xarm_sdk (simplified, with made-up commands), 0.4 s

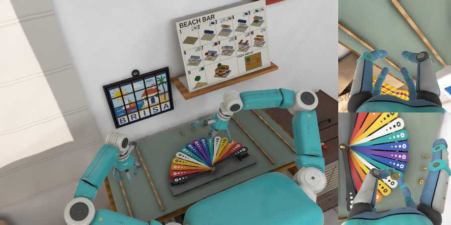R 461 -63 135, 22 36 -91, 82 -57 -2, 14, tips 0 -13 123, 90 0 113, 0 15 123, -94 0 111. L 449 336 85, 0 0 -100, -3 -100 0, 45, tips 0 29 123, 30 0 123, 0 -29 123, -29 0 123. Base. Camera -361 352 1061, 73 -21 -64, -36 -93 -11
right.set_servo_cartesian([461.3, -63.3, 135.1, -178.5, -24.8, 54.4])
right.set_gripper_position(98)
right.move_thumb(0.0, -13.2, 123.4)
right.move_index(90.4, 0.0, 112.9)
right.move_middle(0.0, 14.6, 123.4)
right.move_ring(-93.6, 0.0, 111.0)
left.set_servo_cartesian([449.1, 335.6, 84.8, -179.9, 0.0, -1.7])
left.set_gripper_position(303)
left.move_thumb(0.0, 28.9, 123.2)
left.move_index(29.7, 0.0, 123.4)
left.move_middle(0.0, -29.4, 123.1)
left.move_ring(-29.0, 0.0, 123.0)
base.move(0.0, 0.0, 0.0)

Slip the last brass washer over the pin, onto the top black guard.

right.set_servo_cartesian([377.5, -32.2, 114.4, -179.4, -11.7, 53.8])
right.set_gripper_position(0)
right.move_thumb(0.0, -11.0, 122.3)
right.move_index(90.5, 0.0, 112.9)
right.move_middle(0.0, 11.5, 122.0)
right.move_ring(-93.5, 0.0, 111.4)
left.set_servo_cartesian([449.0, 335.6, 84.9, -180.0, 0.0, -1.7])
left.set_gripper_position(304)
left.move_thumb(0.0, 29.0, 123.2)
left.move_index(29.6, 0.0, 123.4)
left.move_middle(0.0, -28.6, 123.2)
left.move_ring(-28.9, 0.0, 123.0)
